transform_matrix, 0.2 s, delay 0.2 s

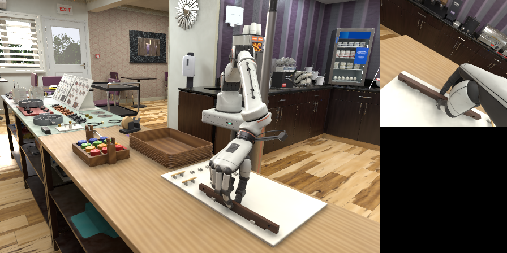R 701 525 822, 5 13 -99, 99 -11 4, 4, tips 22 48 176, 23 84 178, 8 62 105, -14 57 93, -30 55 84. Base. Camera 1314 938 1248, -68 -69 -25, -72 70 3
matrix: 0.101 0.993 0.053 0.701 0.986 -0.107 0.126 0.525 0.131 0.040 -0.991 0.822; gripper: 0.004; thumb: 0.022 0.048 0.176; index: 0.023 0.084 0.178; middle: 0.008 0.062 0.105; ring: -0.014 0.057 0.093; little: -0.030 0.055 0.084
base: 0.000 0.000 0.000

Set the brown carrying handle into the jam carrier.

matrix: 0.101 0.993 0.054 0.701 0.986 -0.107 0.126 0.525 0.131 0.041 -0.990 0.818; gripper: 0.000; thumb: 0.022 0.051 0.176; index: 0.023 0.079 0.178; ring: -0.014 0.057 0.095; little: -0.030 0.056 0.084
